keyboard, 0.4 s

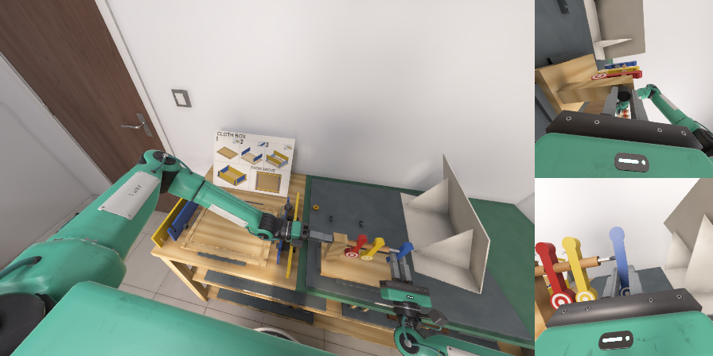R 417 580 241, 19 -25 95, 98 1 -19, 16. L 196 548 290, 98 3 -22, -4 -95 -31, 22. Base. Camera 720, 0 68 73, 100 0 0

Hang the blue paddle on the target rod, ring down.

R> a4 r1 w1 x16 L> x22
